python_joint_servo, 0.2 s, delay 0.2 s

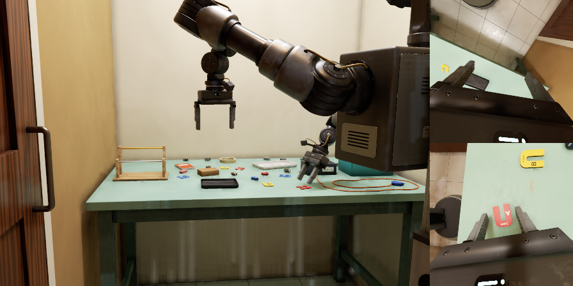R joints 89 -13 140 45 72 8 -39, 641 -79 38, -3 53 -85, 100 5 0, 58. L joints 133 42 -130 102 -75 28 142, 512 373 294, 0 0 -100, 0 100 0, 110. Torso joints 736. Base. Camera -624 769 416, 93 -32 -15, -33 -94 0
right.servo_j([1.547, -0.235, 2.441, 0.786, 1.256, 0.141, -0.688])
right.gripper.move(0.058)
left.servo_j([2.318, 0.729, -2.271, 1.773, -1.312, 0.491, 2.486])
left.gripper.move(0.110)
torso.move(0.736)
base.move(0.000, 0.000, 0.000)

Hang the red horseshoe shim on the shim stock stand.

right.servo_j([1.519, -0.217, 2.449, 0.735, 1.248, 0.158, -0.680])
left.servo_j([2.319, 0.730, -2.272, 1.774, -1.312, 0.491, 2.485])
